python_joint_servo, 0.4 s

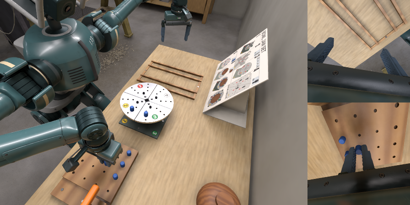R joints 128 62 -121 119 -73 86 -39, 385 -273 77, 0 0 -100, -100 -1 0, 14. L joints 149 65 -125 105 -63 104 158, 380 348 203, 0 1 -100, -84 -54 -1, 106. Torso joints 256. Base. Camera 592 -429 617, -24 62 -75, 91 40 5
right.servo_j([2.240, 1.081, -2.106, 2.072, -1.280, 1.493, -0.680])
right.gripper.move(0.014)
left.servo_j([2.601, 1.130, -2.178, 1.830, -1.107, 1.814, 2.763])
left.gripper.move(0.106)
torso.move(0.256)
base.move(0.000, 0.000, 0.000)

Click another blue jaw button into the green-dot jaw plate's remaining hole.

right.servo_j([2.210, 0.763, -1.999, 1.910, -1.137, 1.467, -0.553])
right.gripper.move(0.000)
left.servo_j([2.600, 1.132, -2.179, 1.833, -1.109, 1.812, 2.764])
torso.move(0.257)
